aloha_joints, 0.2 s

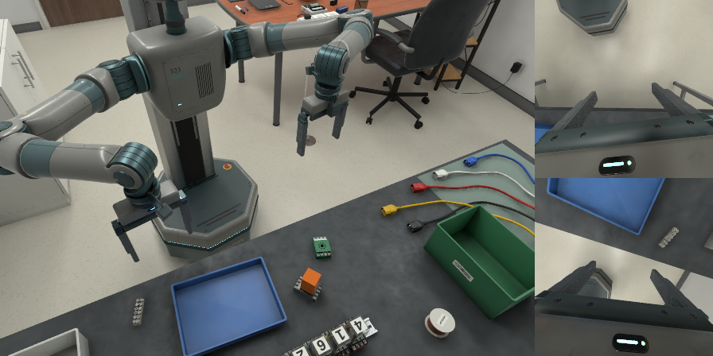R joints 106 50 -94 92 -80 98 -138, 634 -348 894, 0 0 -100, 0 -100 0, 128. L joints 111 34 -93 96 -72 96 -118, 606 172 941, 0 0 -100, 0 100 0, 128. Torso joints 509. Camera 1155 -411 1607, -56 40 -72, 57 82 1
[1.934, 0.596, -1.630, 1.676, -1.258, 1.683, -2.052, 1.00, 1.843, 0.871, -1.635, 1.598, -1.393, 1.707, -2.408, 1.00, 0.509]

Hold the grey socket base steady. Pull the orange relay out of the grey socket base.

[1.943, 0.594, -1.626, 1.670, -1.251, 1.691, -2.055, 1.00, 1.852, 0.869, -1.633, 1.593, -1.387, 1.716, -2.409, 1.00, 0.490]
